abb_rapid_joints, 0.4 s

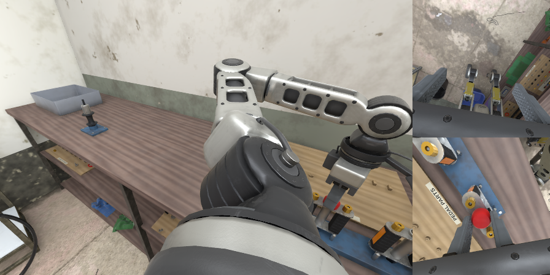R joints 120 70 60 131 82 85 11, -153 -412 133, 0 0 -100, 57 82 0, 30. L joints 136 21 -114 76 -48 97 -132, 452 109 357, 0 0 -100, 0 -100 0, 110. Torso joints 411. Base. Head -74 32. Camera 64 -86 457, 23 -82 -52, -96 -27 0
T_ROB_R: MoveAbsJ [120.0,70.2,60.2,131.1,81.8,84.6,11.3], vmax, fine, tool0;
T_ROB_R: g_MoveTo 30.3;
T_ROB_L: MoveAbsJ [136.3,20.9,-113.6,75.7,-47.9,97.3,-131.5], vmax, fine, tool0;
T_ROB_L: g_MoveTo 110.0;
Set_torso [411.4];
Set_base [0.0,0.0,0.0];
Set_head [-74.4,31.5];

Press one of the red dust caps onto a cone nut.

T_ROB_R: MoveAbsJ [120.4,70.3,61.0,131.1,82.6,83.6,11.2], vmax, fine, tool0;
T_ROB_R: g_MoveTo 24.3;
T_ROB_L: MoveAbsJ [136.4,20.8,-113.5,75.7,-47.9,97.4,-131.4], vmax, fine, tool0;
Set_head [-74.3,31.5];
